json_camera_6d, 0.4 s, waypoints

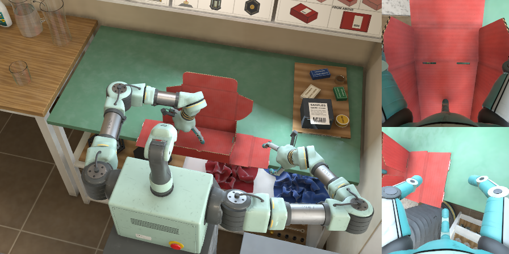R 334 116 1829, -30 4 95, 69 70 19, 100, tips 0 -58 147, 50 29 147, -50 29 147. L -59 31 1908, -31 53 79, -28 -85 45, 142, tips 0 109 127, 96 -55 128, -96 -55 128. Base. Camera 1553, -1 -62 -79
{"right": {"position": [0.334, 0.116, 1.829], "rotation": [0.656, -0.718, 0.234, 0.693, 0.695, 0.191], "gripper": 0.100, "thumb": [0.000, -0.058, 0.147], "index": [0.050, 0.029, 0.147], "middle": [-0.050, 0.029, 0.147]}, "left": {"position": [-0.059, 0.031, 1.908], "rotation": [-0.909, 0.086, -0.409, -0.283, -0.845, 0.453], "gripper": 0.142, "thumb": [0.000, 0.109, 0.127], "index": [0.096, -0.055, 0.128], "middle": [-0.096, -0.055, 0.128]}, "base": [0.000, 0.000, 0.000]}

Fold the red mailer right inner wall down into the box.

{"right": {"position": [0.306, 0.111, 1.850], "rotation": [0.596, -0.777, 0.202, 0.737, 0.630, 0.247], "gripper": 0.100, "thumb": [0.000, -0.058, 0.146], "index": [0.050, 0.029, 0.146], "middle": [-0.051, 0.029, 0.147]}, "left": {"position": [-0.060, 0.034, 1.911], "rotation": [-0.900, 0.074, -0.429, -0.281, -0.852, 0.442], "gripper": 0.142, "thumb": [0.000, 0.108, 0.128], "index": [0.096, -0.056, 0.127], "middle": [-0.095, -0.054, 0.129]}, "base": [0.000, 0.000, 0.000]}
